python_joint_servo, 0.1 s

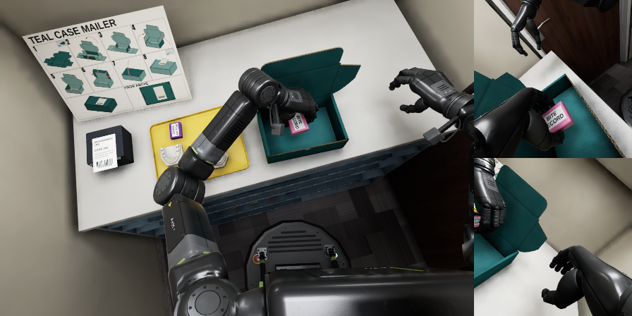R joints 13 27 2 124 39 -74 -2, 473 -234 1034, 35 14 -93, 86 34 37, 44, tips 15 17 124, 21 76 125, 4 77 126, -13 77 122, -28 79 110. L joints 49 23 -48 93 70 -79 -30, 458 26 968, -1 0 -100, -18 98 0, 46, tips 15 -17 124, 21 -78 126, 4 -78 125, -12 -77 122, -27 -75 110. Torso joints 378. Base. Camera 105 139 1704, 33 8 -94, -4 -99 -10
right.servo_j([0.233, 0.477, 0.028, 2.167, 0.688, -1.297, -0.032])
right.gripper.move(0.044)
right.move_thumb(0.015, 0.017, 0.124)
right.move_index(0.021, 0.076, 0.125)
right.move_middle(0.004, 0.077, 0.126)
right.move_ring(-0.013, 0.077, 0.122)
right.move_little(-0.028, 0.079, 0.110)
left.servo_j([0.863, 0.398, -0.834, 1.619, 1.227, -1.374, -0.518])
left.gripper.move(0.046)
left.move_thumb(0.015, -0.017, 0.124)
left.move_index(0.021, -0.078, 0.126)
left.move_middle(0.004, -0.078, 0.125)
left.move_ring(-0.012, -0.077, 0.122)
left.move_little(-0.027, -0.075, 0.110)
torso.move(0.378)
base.move(0.000, 0.000, 0.000)

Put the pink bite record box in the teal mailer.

right.move_thumb(0.015, 0.018, 0.124)
right.move_middle(0.004, 0.077, 0.125)
right.move_little(-0.028, 0.078, 0.110)
left.servo_j([0.876, 0.343, -0.857, 1.583, 1.187, -1.354, -0.496])
left.gripper.move(0.031)
left.move_thumb(0.014, -0.030, 0.123)
left.move_index(0.021, -0.071, 0.125)
left.move_middle(0.004, -0.074, 0.124)
left.move_ring(-0.012, -0.075, 0.121)
